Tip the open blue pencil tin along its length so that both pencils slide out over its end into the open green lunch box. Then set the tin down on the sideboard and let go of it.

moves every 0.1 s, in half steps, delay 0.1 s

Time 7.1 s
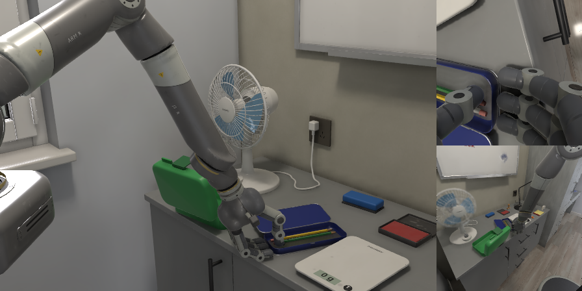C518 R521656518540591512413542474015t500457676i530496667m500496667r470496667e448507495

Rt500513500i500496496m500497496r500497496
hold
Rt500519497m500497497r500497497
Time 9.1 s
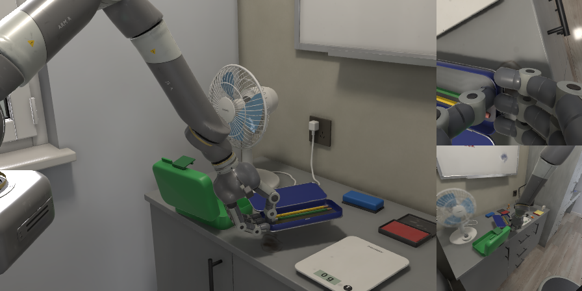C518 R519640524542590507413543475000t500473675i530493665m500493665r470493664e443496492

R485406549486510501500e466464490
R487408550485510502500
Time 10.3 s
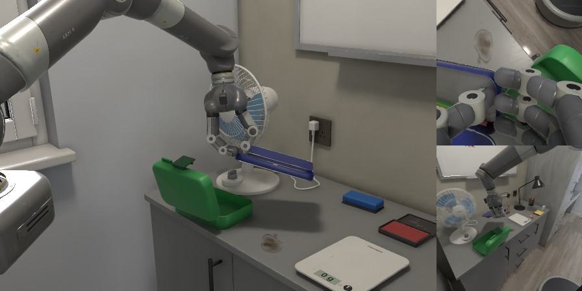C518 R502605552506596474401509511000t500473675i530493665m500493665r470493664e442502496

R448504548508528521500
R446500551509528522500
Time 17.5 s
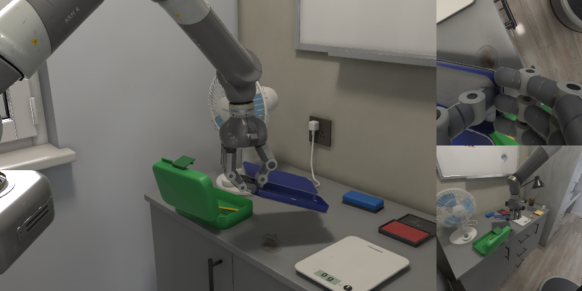C518 R513619524506600497402506481000t500473675i530493665m500493665r470493664e456485472

R526596478506480473500
R521598484507486474500
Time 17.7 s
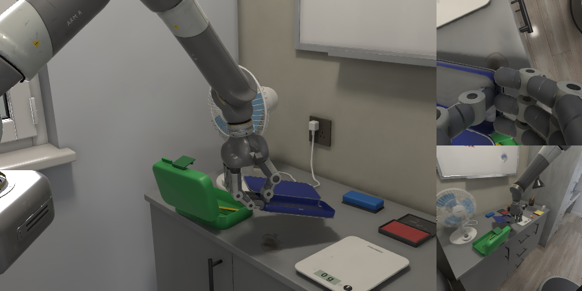C518 R516629521516599500405516472000t500473675i530493665m500493665r470493664e457488474

R514588488509492476500
R509574490508496480500
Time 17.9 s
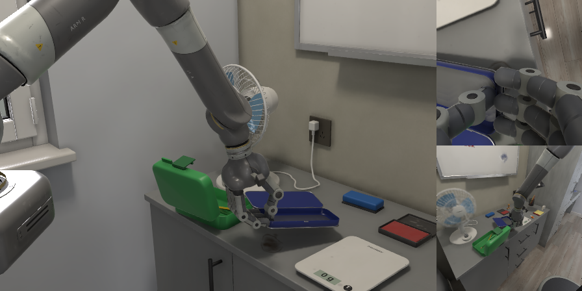C518 R519640520525597503408525468000t500473675i530493665m500493665r470493664e457492478

R505560491506498484500
R505548494505498488500
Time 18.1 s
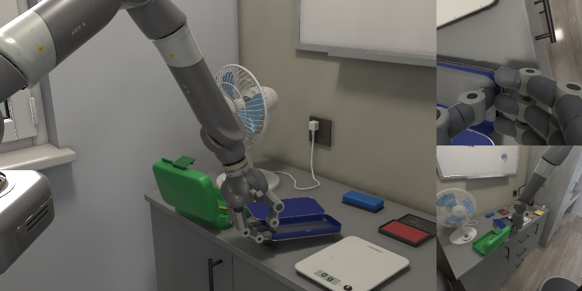C518 R520648519531595506411531468000t500473675i530493665m500493665r470493664e456497483

R503534497502500491500
R500524497
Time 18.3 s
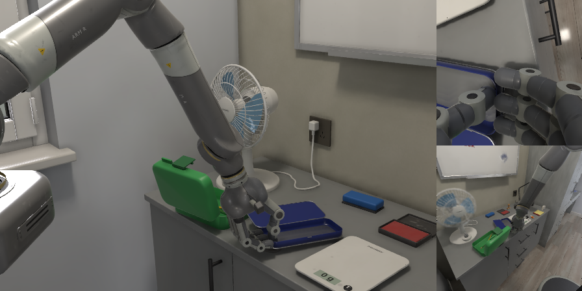C518 R520653518534594507412535468000t500473675i530493665m500493665r470493664e454501487

R500514500
R500510500
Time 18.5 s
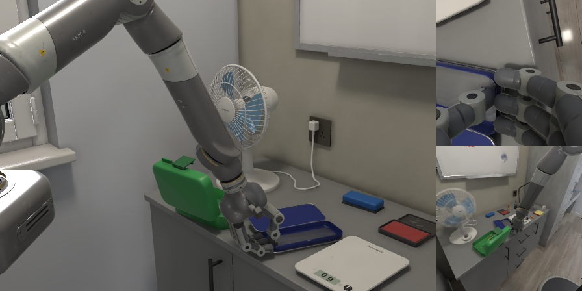C518 R520655518535593507412536468000t500473675i530493665m500493665r470493665e453504490

hold
hold
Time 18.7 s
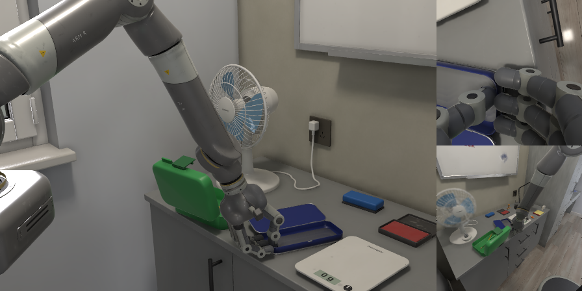C518 R520655518536593508412536468000t500473675i530493666m500493665r470493664e453505491

R499502499500500500500i500499497m500499497r500499498
Ri500500498r500499497
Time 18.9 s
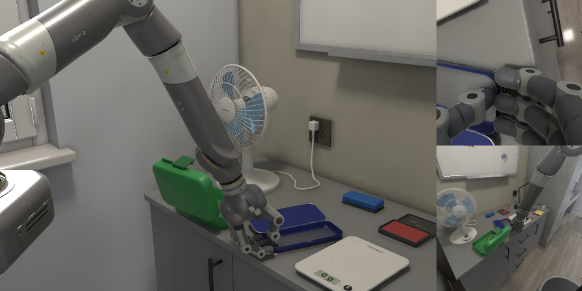C518 R520655518536593508412536468000t500473675i530493666m500493665r470493664e453505491

Ri500500498
R500500500t500494500i500502501m500503503r500503503
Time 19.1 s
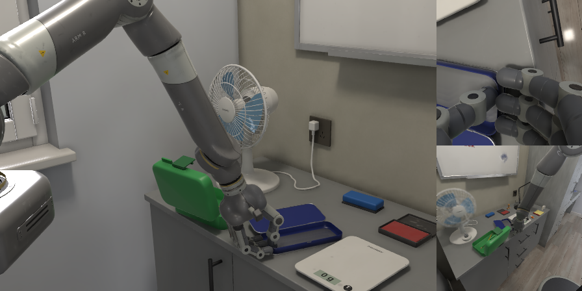C518 R520656518536593508412537468000t500475674i530496665m500495664r470495664e453505491

Rt500483502i500501502r500501503
Rt500481503i500500502m500500502r500500502
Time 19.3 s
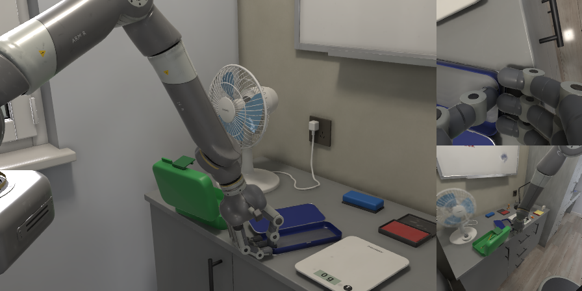C518 R520656518536593508412536468000t500474674i530497666m500497665r470496665e453505491

Rt500481502i500499502m500501502r500501502
Rt500485500
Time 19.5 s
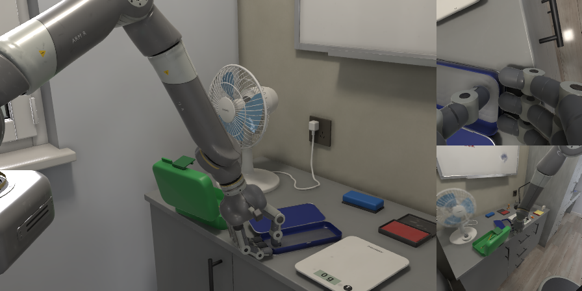C518 R520656518536593508412536468012t500461676i530497667m500497667r470497666e453505491

Ri500499499
Ri500500499
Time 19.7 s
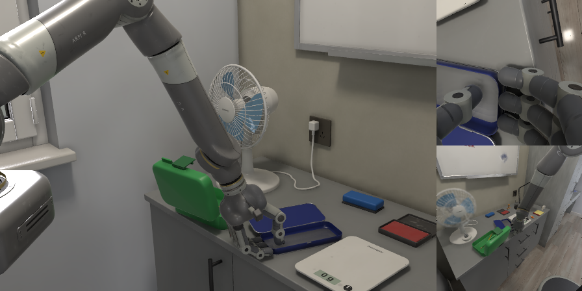C518 R520656518536593508412536468021t500453676i530497668m500498668r470497668e453505491

Rt500498499
hold
hold
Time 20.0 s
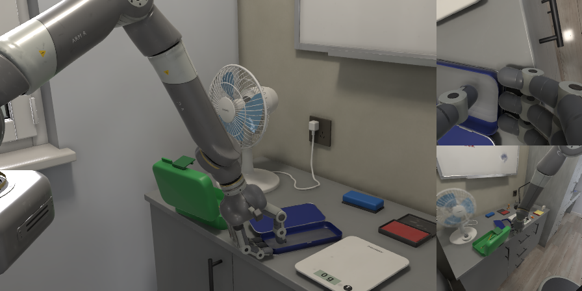C518 R520656518536593508412536468025t500450676i530496667m500498668r470498668e453505491

R500484500t500507500i500542511m500541510r500541510
R499466499t500499500i500551511m500549510r500550510
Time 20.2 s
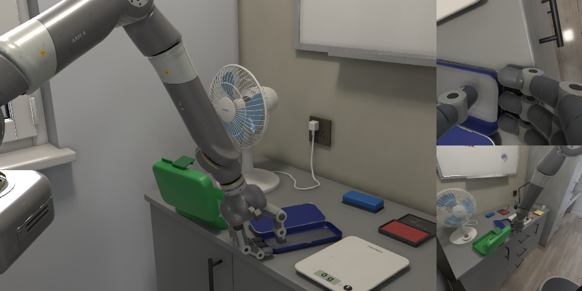C518 R520655518536593508412536468025t500450675i530497667m500499668r470498668e453505491

R494446495t500490501i500546509m500546509r500546509
R490432491503500500500t500487500i500534501m500533501r500535501
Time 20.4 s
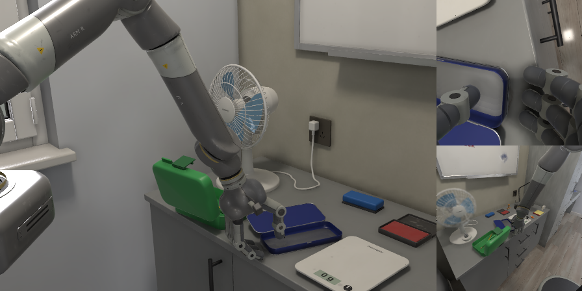C518 R520650518536593508412536468058t500452675i530533678m500534678r470533678e452502489

R482422484504498501500i500519500r500520500
R472418474504498501500t500494500r500511499
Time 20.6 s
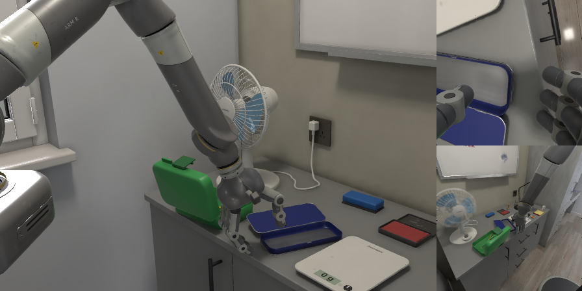C518 R519642517536593509413537469085t500443676i530551678m500551679r470551678e450495486

R462424468506500500500
R455432464507500501500
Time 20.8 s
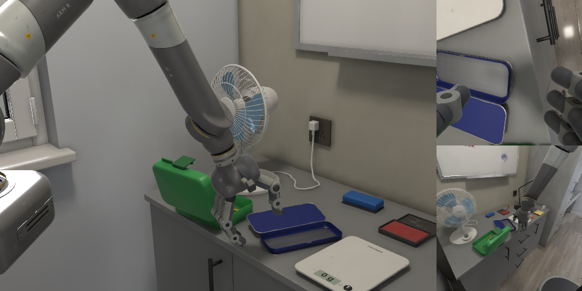C518 R515633514536593512413538469094t500440676i530558678m500557678r470558678e448486481

R453446462507498501500
R459462462507498501500
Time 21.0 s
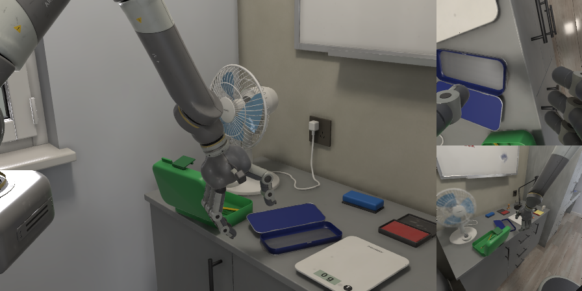C518 R510626510536592515413539470095t500439676i530558678m500558678r470558678e444478475

R466476472506498500500
R477484481503500500500
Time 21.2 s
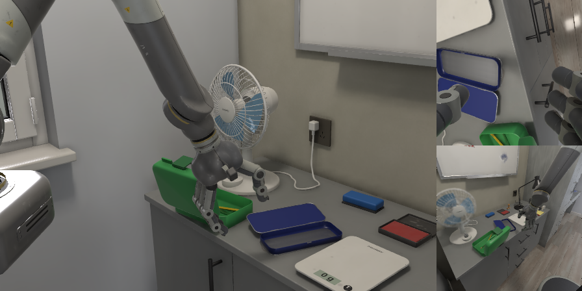C518 R505622506536592517413539470095t500439676i530558678m500558678r470558678e440473471

R487492491501500501500
hold
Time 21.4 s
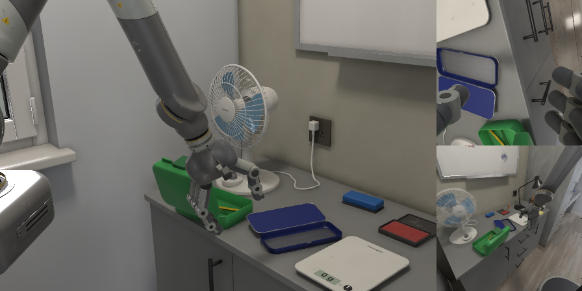C518 R503621504536592518413540471095t500439676i530558678m500558678r470558678e438470469

hold
hold
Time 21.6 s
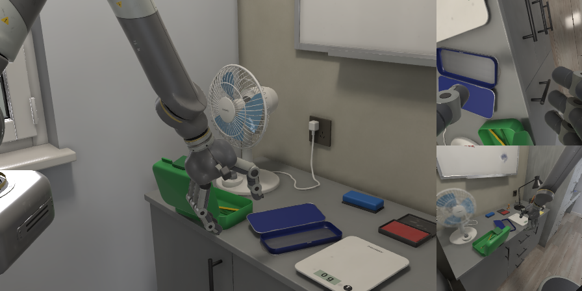C518 R503621504535592519413540471095t500439676i530558678m500558678r470558678e438470468

hold
hold
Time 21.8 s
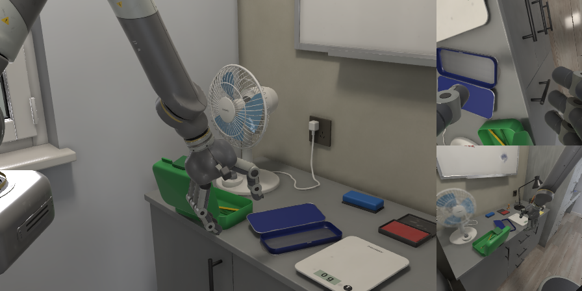C518 R503621504535592519413540471095t500439676i530558678m500558678r470558678e438470468

hold
hold
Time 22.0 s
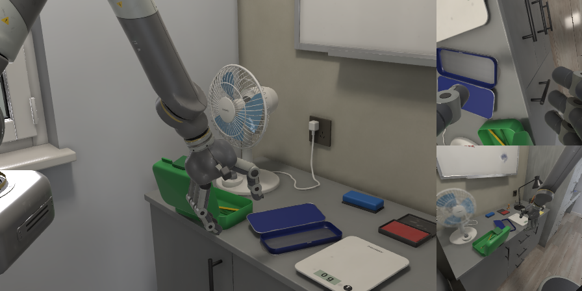C518 R503621504535592519413540471095t500439676i530558678m500558678r470558678e438470468

hold
hold
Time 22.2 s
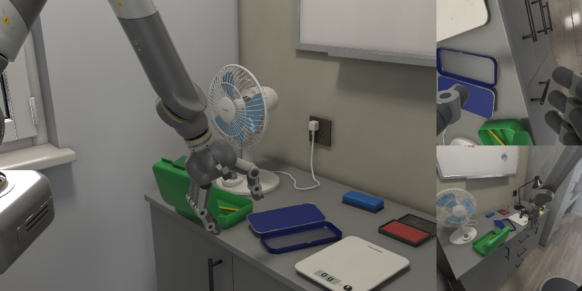C518 R503621504535592519413540470095t500439676i530558678m500558678r470558678e438470468

hold
hold
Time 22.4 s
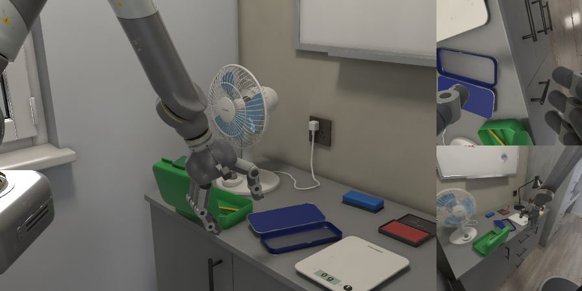C518 R503621504535592519413540470095t500439676i530558678m500558678r470558678e438470468

done
